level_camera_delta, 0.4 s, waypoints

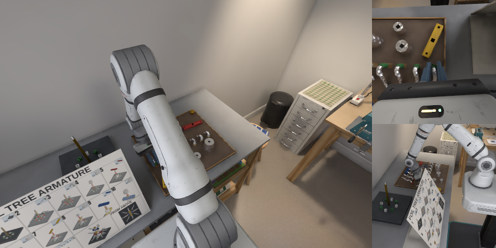R -146 738 458, 31 87 -39, -78 -1 -63, 14. Base. Camera 781, 0 72 69, 100 0 0

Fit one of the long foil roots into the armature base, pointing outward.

R500496501500500500497 B500500500
